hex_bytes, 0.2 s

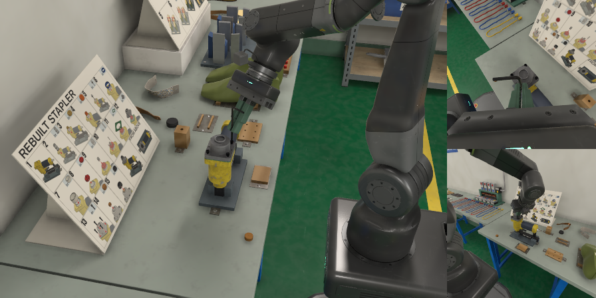R 30 670 922, -44 79 -44, -71 0 70, 3. Base. Camera 1673, 0 62 78, 100 -1 0

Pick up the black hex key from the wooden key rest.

8017F4800705801947FFF800800800
